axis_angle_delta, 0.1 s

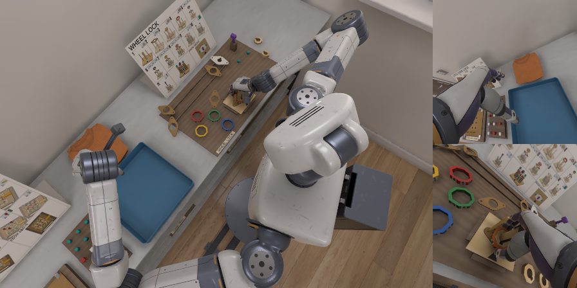R 314 -405 878, -1 0 -100, 96 -27 -1, 54, tips 16 12 124, 21 81 125, 4 81 126, -12 76 122, -27 78 109. L 586 145 1183, 0 0 -100, -100 0 0, 96, tips 15 12 123, 21 -106 124, 4 -106 125, -13 -107 122, -28 -104 102. Base. Camera 176 182 1880, 15 -30 -94, -94 -35 -3

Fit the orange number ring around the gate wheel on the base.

right position: 0.0 0.0 0.0; gripper: 5.6; thumb: 0.0 -0.2 0.0; index: 0.0 0.2 0.0; middle: 0.0 0.2 0.0; ring: 0.0 0.1 0.0; little: 0.0 0.1 0.0
left position: 0.0 0.0 0.0
